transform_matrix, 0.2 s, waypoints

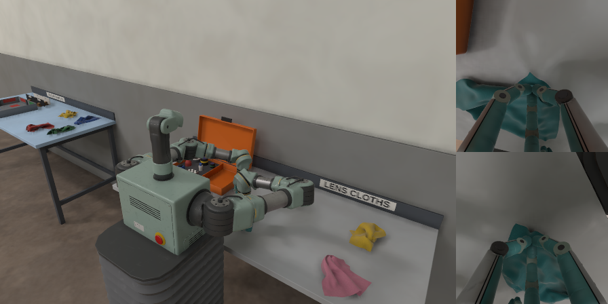R 417 -76 43, 0 0 -100, -31 95 0, 1, tips 0 -9 147, 8 4 147, -7 4 147. L 583 41 42, 0 0 -100, 82 -57 0, 1, tips 0 8 147, 7 -4 147, -7 -4 147. Base. Camera -569 -685 966, 74 52 -43, 58 -81 1
right matrix: -0.952 -0.306 -0.001 0.417 -0.306 0.952 -0.002 -0.076 0.002 -0.001 -1.000 0.043; gripper: 0.001; thumb: 0.000 -0.009 0.147; index: 0.008 0.004 0.147; middle: -0.007 0.004 0.147
left matrix: 0.575 0.818 0.004 0.583 0.818 -0.575 -0.002 0.041 0.001 0.005 -1.000 0.042; gripper: 0.001; thumb: 0.000 0.008 0.147; index: 0.007 -0.004 0.147; middle: -0.007 -0.004 0.147
base: 0.000 0.000 0.000

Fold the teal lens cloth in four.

right matrix: -0.952 -0.306 -0.002 0.417 -0.306 0.952 -0.002 -0.077 0.003 -0.001 -1.000 0.051; gripper: 0.000; thumb: 0.000 -0.004 0.145; index: 0.002 0.001 0.145; middle: -0.002 0.001 0.145
left matrix: 0.575 0.818 0.003 0.583 0.818 -0.575 -0.002 0.041 0.000 0.004 -1.000 0.051; gripper: 0.000; thumb: 0.000 0.005 0.145; index: 0.003 -0.002 0.145; middle: -0.003 -0.002 0.145
